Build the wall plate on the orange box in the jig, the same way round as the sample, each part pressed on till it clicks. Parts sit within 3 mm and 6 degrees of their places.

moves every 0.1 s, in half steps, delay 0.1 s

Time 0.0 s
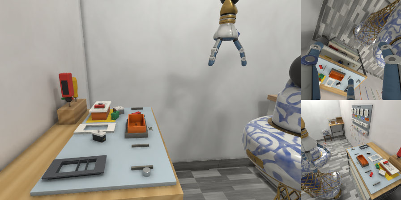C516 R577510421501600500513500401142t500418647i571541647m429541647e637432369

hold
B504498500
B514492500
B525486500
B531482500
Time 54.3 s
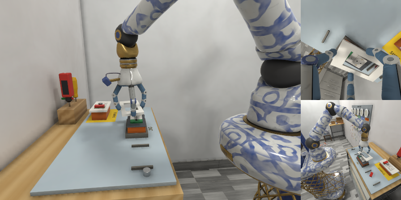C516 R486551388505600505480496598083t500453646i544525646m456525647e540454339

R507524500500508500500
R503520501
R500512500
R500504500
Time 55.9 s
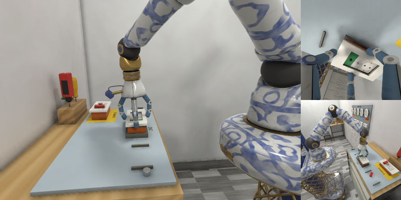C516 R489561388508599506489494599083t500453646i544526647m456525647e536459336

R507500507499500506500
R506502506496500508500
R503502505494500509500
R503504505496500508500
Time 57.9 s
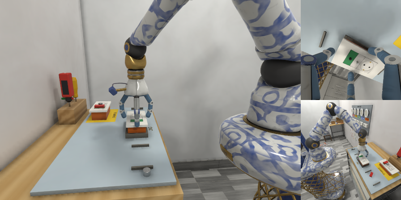C516 R490560389501600502489498599088t500447646i548528647m458524647e539455340

R499490506494500499500t500506500i492495500m504497499
R498494508493500500500t500502500i498499500m501499500
R499498510491500501500t500507500i494497500m502499500
R499500510490500499500t500510500i492496500
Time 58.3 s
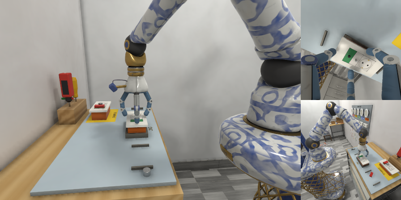C516 R489558390501600498490502599079t500450647i545526647m464521646e539454342

R499500510490500499500t500510500i490494500
R498500508t500505500i496497500
R499502506496502501500t500502500i496497500
R501508502t500504499i495497499m506497499
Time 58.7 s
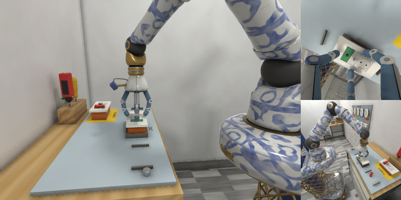C516 R489558392502600493490508599065t500460647i537521647m466520646e537454346

R501512502t500510498i488493497m512493497
R500516500t500501500i498499500m501499500
R500518500t500497501i502502501m495503501
R502520499i505503502m492505502
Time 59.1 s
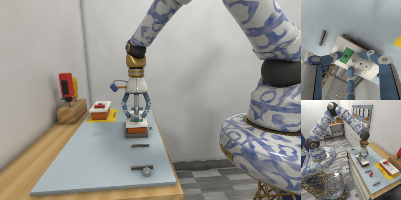C516 R489560392501600492490508599051t500465646i530517645m473515645e536455347

R502522499i506504503m491506503
Rt500499500i506505503m489507503
Ri507506504m488508504
R502520499i508506504m486509504
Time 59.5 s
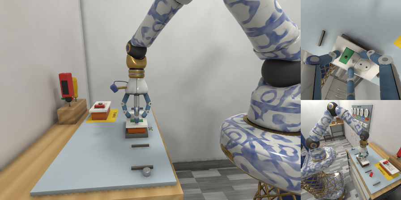C516 R489561392500600493490507599053t500461647i530517644m473515644e536455347

Ri509506504m485509504
R502516499i510507504m484510504
R502500499i511507504m482511504e496506498
R502482499t500499500i513508504m480511504
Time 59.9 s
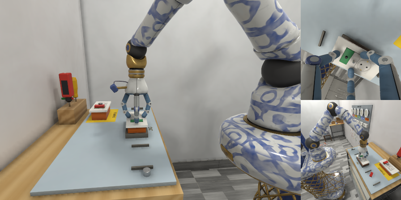C516 R489560392501600493490507599056t500461647i530518646m471518645e536455347

R504474485498498497500i511506502m484509502
R510472467499494498500i500500499m500499500
R518488433499484496500i495496498m509494499
R524504402500474493500i494496498m511493498
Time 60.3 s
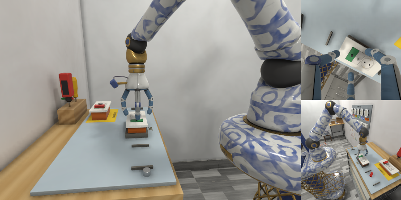C516 R491556387502600492487508599076t500460647i540524648m455526648e539452344

R527514389501466490500i496497499
R529516387502464489500m504498499e529500442
R529516387504464488500
R528518386505464489500
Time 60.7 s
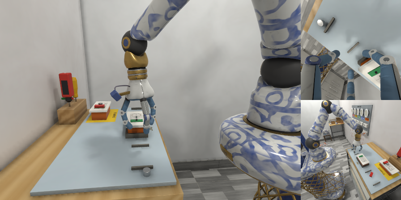C516 R497558363511599496463508593065t500460647i535520647m465520646e547450333

R529518387503466491500
R528518393502472492500
R521516416501482494500
R515514447
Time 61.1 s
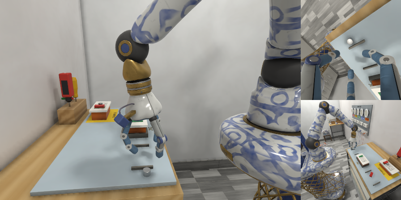C516 R503562340518598502443508582064t500460647i535520647m465520646e554451322

R507512474
R502510489
hold
hold
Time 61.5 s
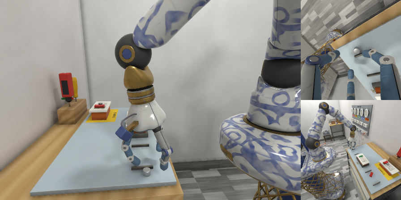C516 R504565334518598503442509581064t500460647i535520647m465520646e555453319

hold
hold
hold
R498514504
R497526507501498502500
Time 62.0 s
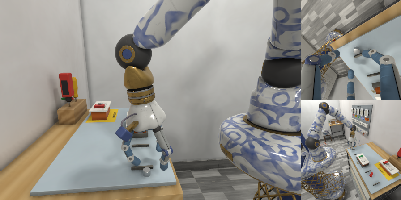C516 R504565334518598502442509581064t500460647i535520647m465520646e555452319

R501528504e491516489
R506522501
R511514498
R516508499
